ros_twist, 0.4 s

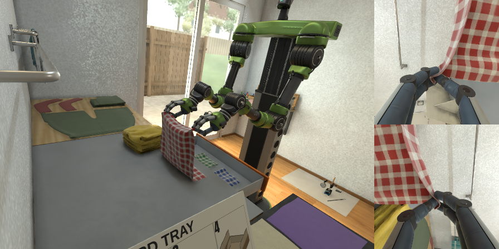R 729 -64 1080, 99 0 -16, 16 0 99, 0, tips 0 -4 145, 12 3 148, -12 2 147. L 730 168 1080, 99 0 -16, -16 0 -99, 0, tips 0 2 145, 12 -3 147, -12 -5 147. Base. Camera 1238 724 1382, -59 -72 -36, -80 59 12

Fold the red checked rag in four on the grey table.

right_twist: {linear: {x: 0.009, y: 0.000, z: -0.013}, angular: {x: 0.00, y: 0.04, z: 0.00}}
right_gripper: {position: 0.000}
right_thumb: {thumb_x: 0.000, thumb_y: 0.000, thumb_z: 0.000}
right_index: {index_x: 0.000, index_y: 0.000, index_z: 0.000}
right_middle: {middle_x: 0.000, middle_y: 0.000, middle_z: 0.000}
left_twist: {linear: {x: 0.009, y: -0.002, z: -0.012}, angular: {x: 0.00, y: 0.04, z: 0.00}}
left_gripper: {position: 0.000}
left_thumb: {thumb_x: 0.000, thumb_y: 0.000, thumb_z: 0.000}
left_index: {index_x: 0.000, index_y: 0.000, index_z: 0.000}
left_middle: {middle_x: 0.000, middle_y: 0.000, middle_z: 0.000}
cmd_vel: {linear: {x: 0.000, y: 0.000}, angular: {z: 0.000}}
